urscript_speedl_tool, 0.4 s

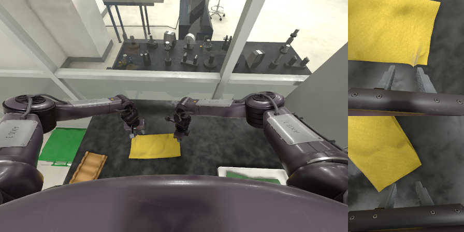R 42 748 314, 0 100 -3, 42 3 91, 41. L -220 756 349, 0 100 0, -100 0 -5, 46. Base. Head 0 58. Camera 1621, 0 85 53, 100 0 0

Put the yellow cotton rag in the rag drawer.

speedl(in_tool([-0.045, -0.056, -0.001, -0.07, 0.05, 0.69]), a=5) # right
rq_move(167) # right
speedl(in_tool([0.000, -0.035, -0.008, 0.01, 0.00, 0.00]), a=5) # left
rq_move(156) # left
set_base([0.000, 0.000, 0.000])
set_head([0.00, 0.00])
